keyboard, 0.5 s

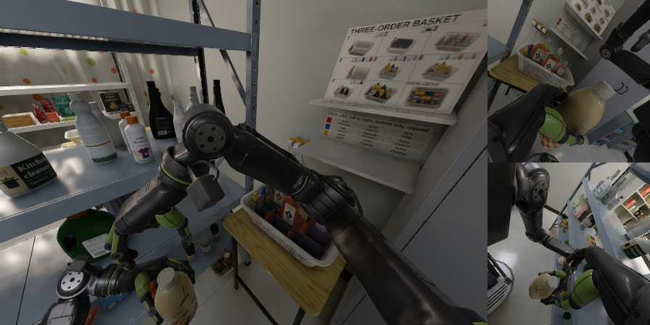R -146 269 168, -1 100 -1, -94 -1 -34, 71, tips 15 4 124, 24 90 125, 7 89 125, -10 40 66, -22 39 60. L -157 457 174, 81 25 -53, -55 1 -84, 72, tips 15 -1 126, 21 -87 126, 4 -90 126, -13 -88 121, -27 -86 110. Base. Head -7 30. Camera 1434, 0 50 87, 100 0 0

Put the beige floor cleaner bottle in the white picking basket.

R> f6 x2 thumb 0 3 0 index 0 -2 0 middle 0 -3 0 L> d6 w2 e1 x15
